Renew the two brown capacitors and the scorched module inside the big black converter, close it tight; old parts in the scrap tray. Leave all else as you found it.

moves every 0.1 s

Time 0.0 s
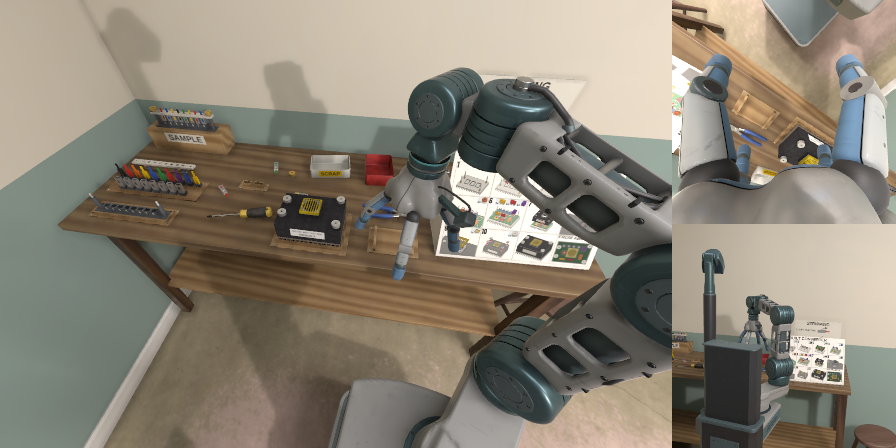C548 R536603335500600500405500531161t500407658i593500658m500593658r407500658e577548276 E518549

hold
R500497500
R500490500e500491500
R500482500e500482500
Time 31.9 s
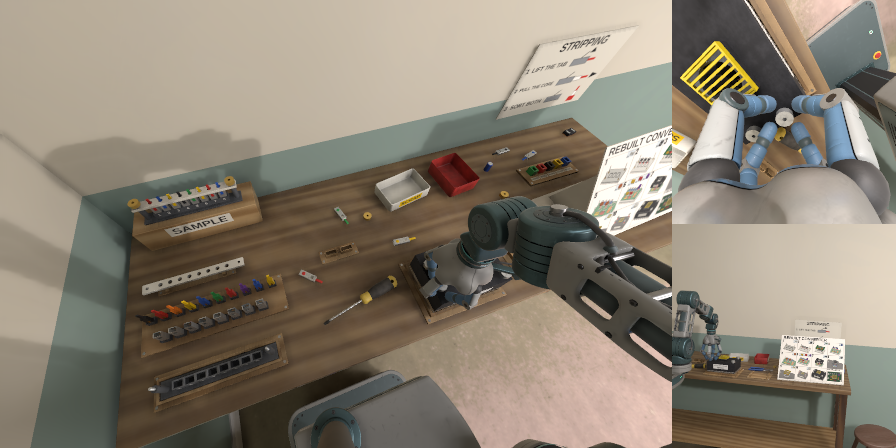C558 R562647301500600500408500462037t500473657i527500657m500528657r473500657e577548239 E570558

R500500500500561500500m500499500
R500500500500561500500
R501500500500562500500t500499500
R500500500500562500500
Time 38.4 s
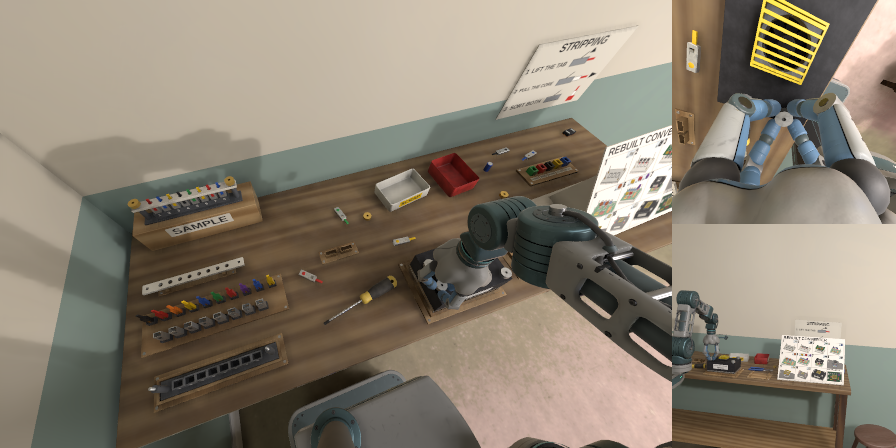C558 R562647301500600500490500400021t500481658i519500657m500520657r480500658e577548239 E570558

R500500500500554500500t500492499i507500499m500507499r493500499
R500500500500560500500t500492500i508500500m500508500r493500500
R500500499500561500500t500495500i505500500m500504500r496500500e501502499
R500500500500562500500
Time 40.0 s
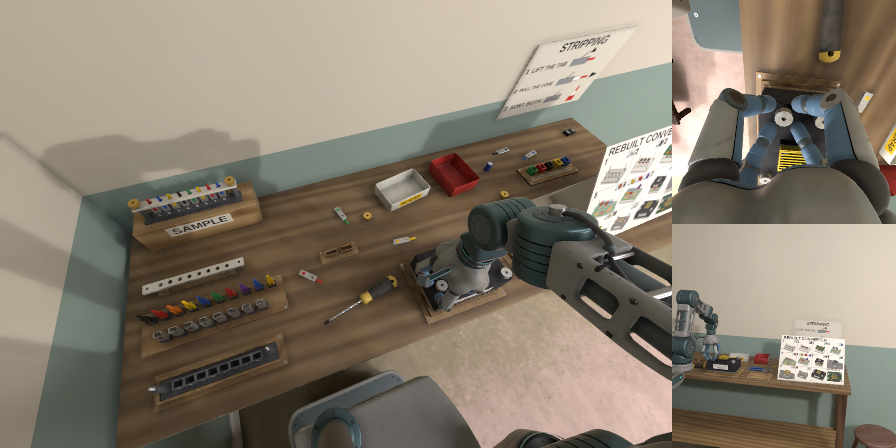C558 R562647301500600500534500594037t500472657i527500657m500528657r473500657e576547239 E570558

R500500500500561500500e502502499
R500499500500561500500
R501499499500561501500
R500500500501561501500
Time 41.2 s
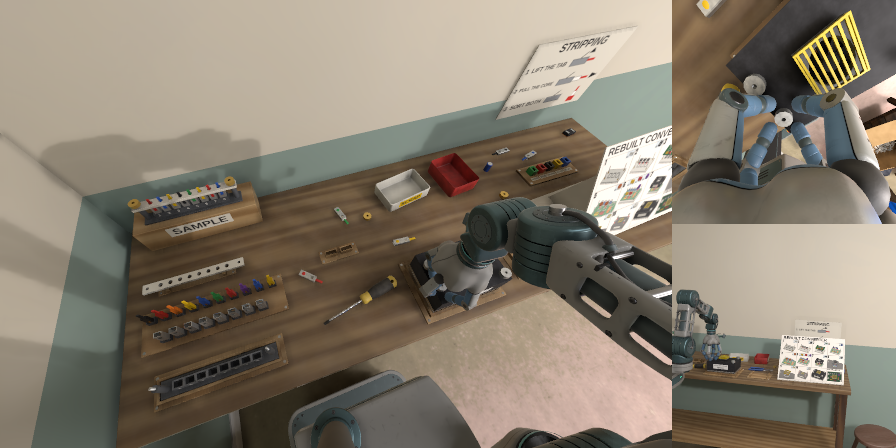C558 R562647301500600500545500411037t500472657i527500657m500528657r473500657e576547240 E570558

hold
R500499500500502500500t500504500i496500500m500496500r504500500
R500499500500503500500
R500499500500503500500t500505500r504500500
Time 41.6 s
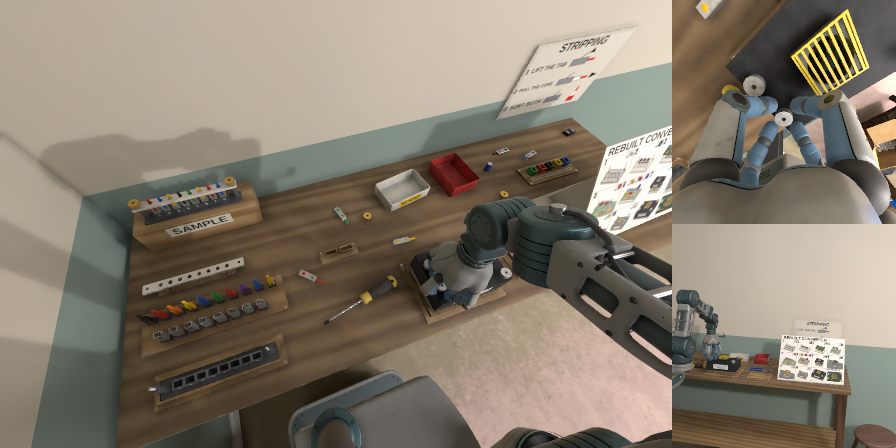C558 R562647301500600500543500410030t500476657i524500657m500525657r476500657e576547240 E570558

Rt500505500i496500500m500496500r504500500
Rt500505500i496500500m500496500r504500500
R500500499500496500500t500505500m500496500r504500500
R500500499500475500500t500502500i496500500m500496500r505500500
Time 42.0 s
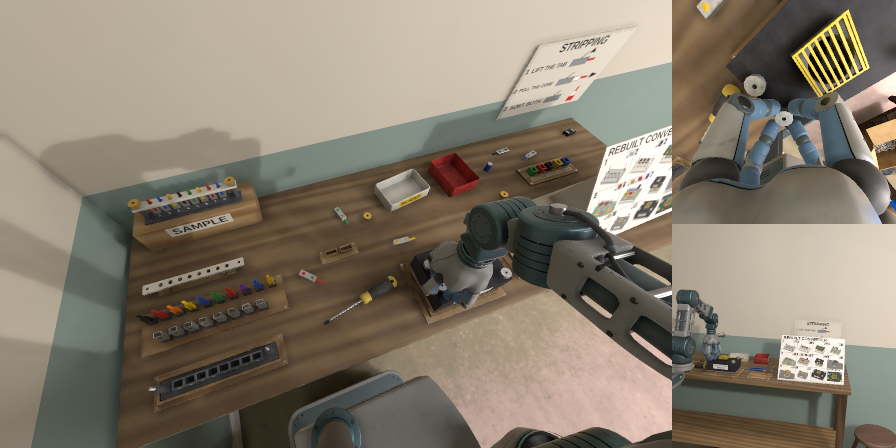C558 R561647301500600500544500410023t500480658i521500657m500521657r479500657e576547239 E570558

R500500499500453500500t500499500i496500500m500501500r499500500
R500500500500441500500t500506497i493500497m500493497r507500496
R500501500500439500500t500516492i480500489m500479489r521500488
R500501500500438500500t500524486i469500479m500468479r533500479
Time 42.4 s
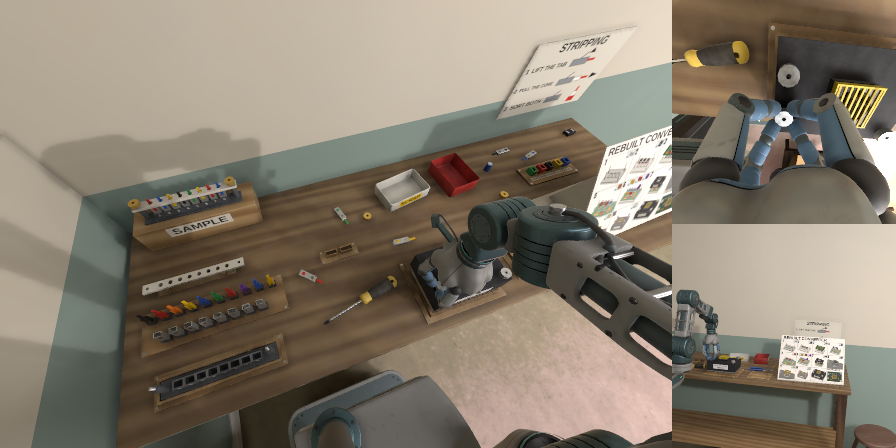C558 R561647301500600500597500475019t500482657i519500657m500519657r481500657e576547239 E570558

R501500499500438500500t500524485i467500477m500466477r534500477
R501500500500438500500t500523486i468500478m500467478
R501499500500439500500r533500478
R501499500500439500500
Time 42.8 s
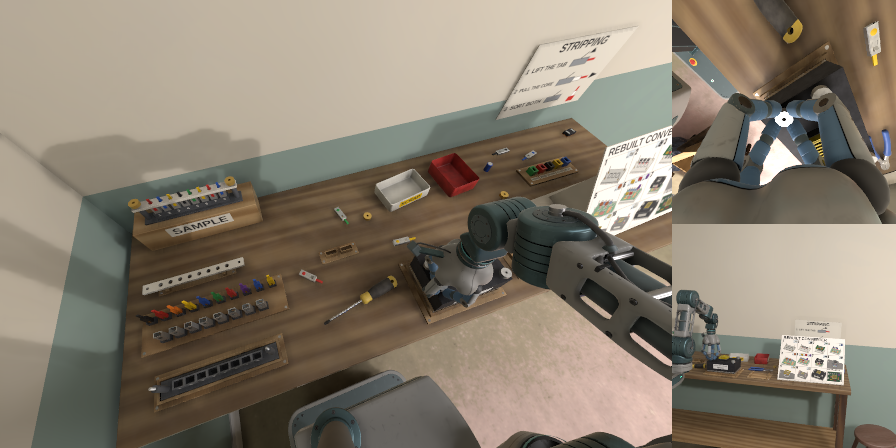C558 R561647301500600500586500550018t500482656i518500656m500519656r481500656e577547239 E570558

R501499500500439500500
R501499500500439500500
R501500500500438500500
R501500500500438500500
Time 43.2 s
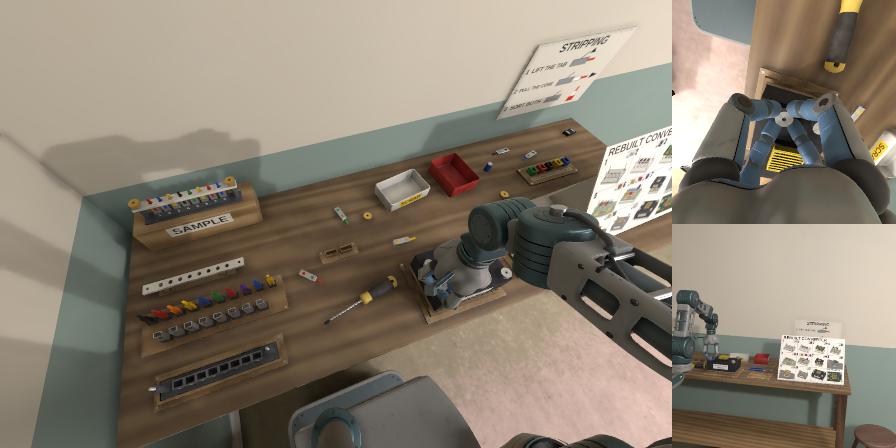C558 R561647301500600500516500599018t500482656i518500656m500519656r482500656e577548239 E570558

R501499500500439500500
R501499501500439500500
R500500501500439500500
R500500500500438500500
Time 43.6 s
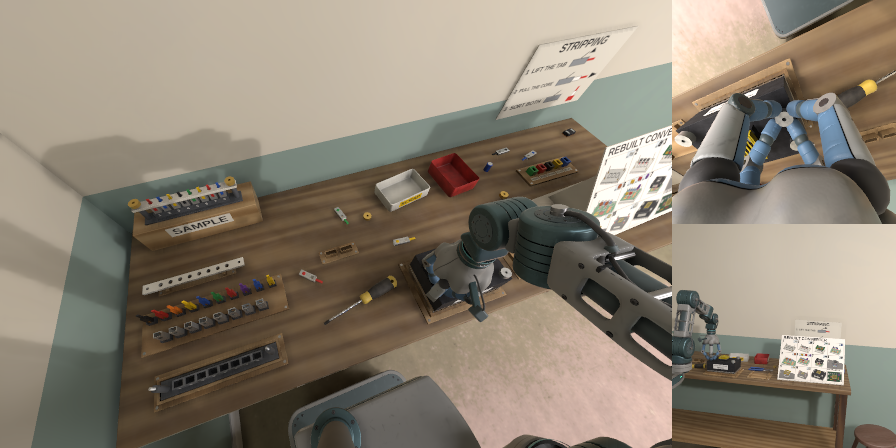C558 R562647301500600500426500568018t500482656i518500656m500519656r482500656e577548239 E570558

R500500500500438500500
R500500500500438500500
R500500500500439500500
R500500500500439500500
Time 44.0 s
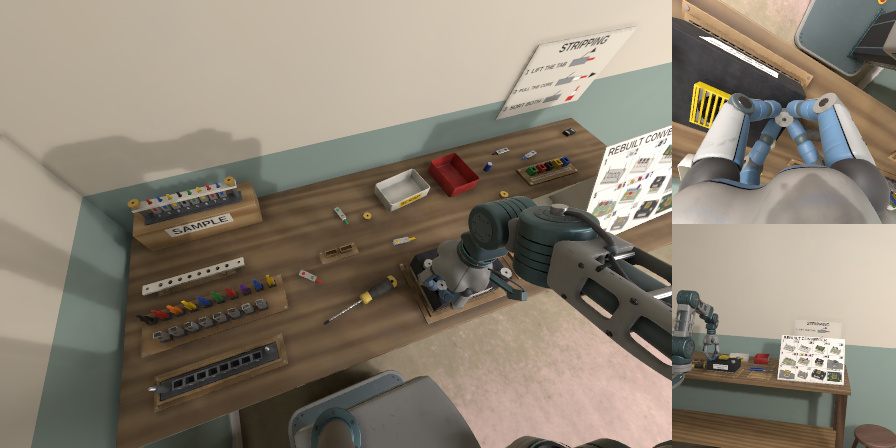C558 R562647301500600499401500486018t500482656i518500656m500519656r482500656e577548239 E570558

R500500500500438500500
R499500500501438500500
R499500500501438500500
R500500500500439500500
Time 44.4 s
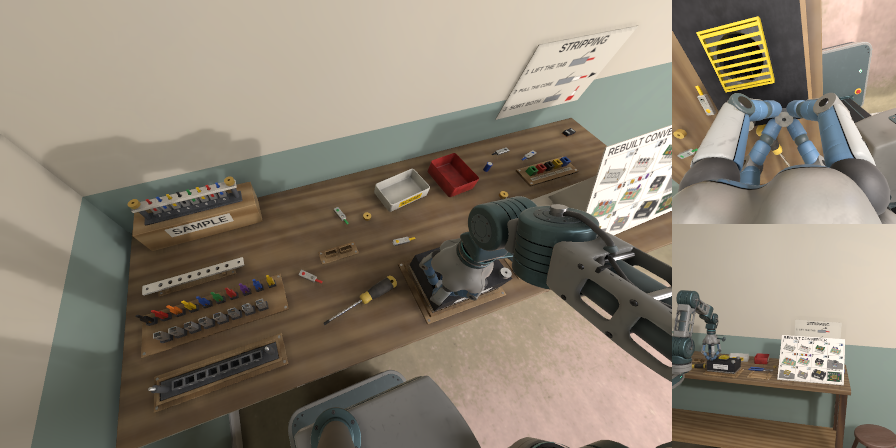C558 R561647301500600500449500414018t500482656i518500656m500519656r482500656e577548239 E570558

R500500500500443500500
R500500500500463500500
R500500499501485500500
hold
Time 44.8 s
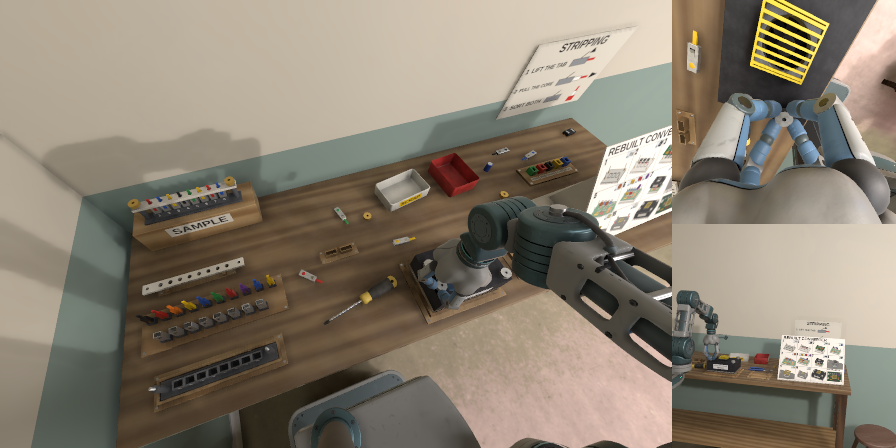C558 R562647301500600500490500400018t500482656i518500656m500519656r481500656e577548239 E570558

hold
R500500500500499500500t500517491i475500484m500474484r526500485
R500499500500501500500t500506498i491500496m500491496r509500496
R500499500500520500500t500499500i501500500m500501500r499500500
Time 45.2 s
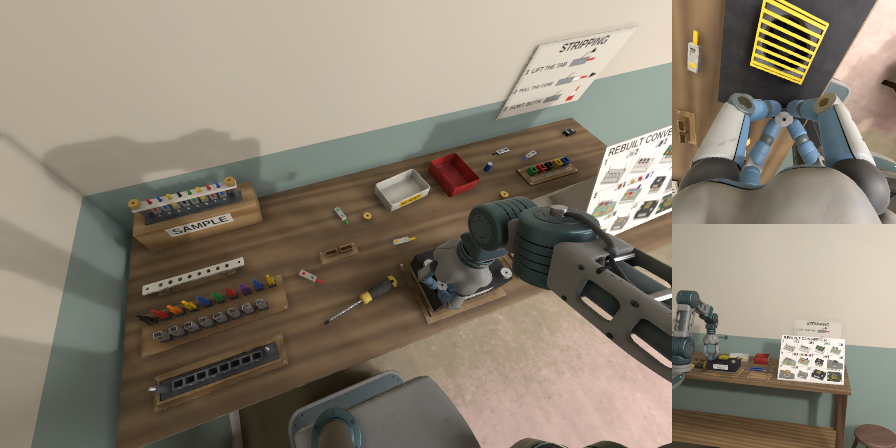C558 R561647301500600500487500401020t500481657i519500657m500520657r481500657e577548239 E570558

R500500500500542500500t500497500i503500500m500503500r497500500
R500500500500554500500t500495500i505500500m500505500r495500500
R500500500500557500500t500493500i507500500m500507500r493500500e501504500
R500500500500557500500t500494500
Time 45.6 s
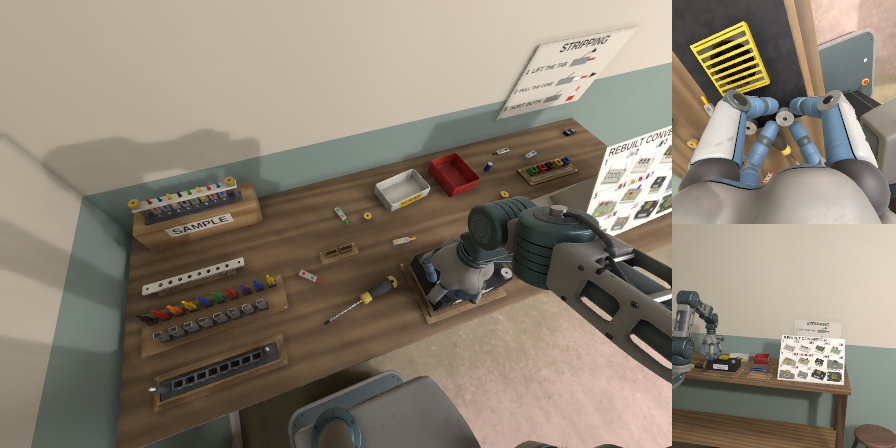C558 R562647301500600500429500429029t500476657i524500657m500524657r476500657e577548239 E570558

R501500499500557500500m500503500
R500500500500557500500
R500500500500556500500
R500500499500556501500m500500501
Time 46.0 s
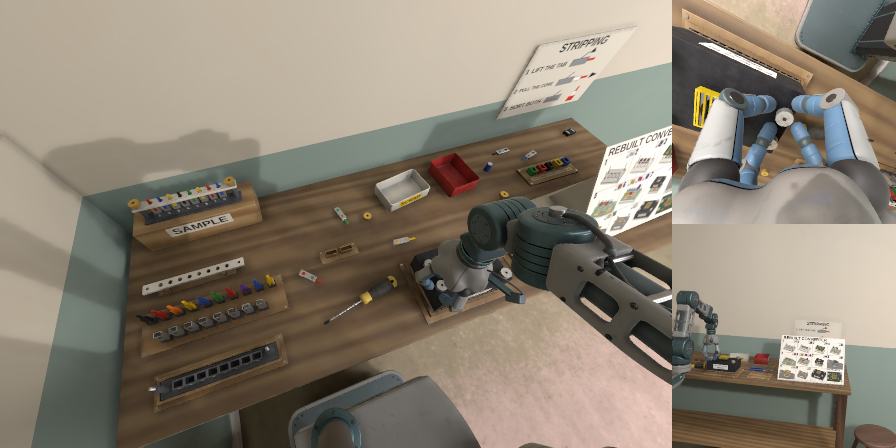C558 R562647301500600500401500513036t500473657i527500657m500527657r472500657e577548239 E570558

R500500500500557501500
R500500500499557500500
R500500500499557500500
R500500500500557500500
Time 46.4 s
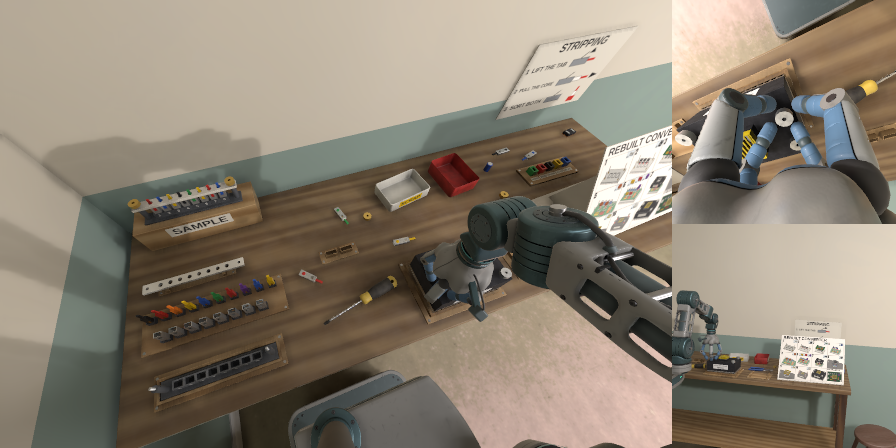C558 R562647301500600500442500582036t500473657i527500657m500528658r472500657e577548239 E570558

R500499500501556500500
R500499500500556500500
R500500500500557500500
R500501500500557500500
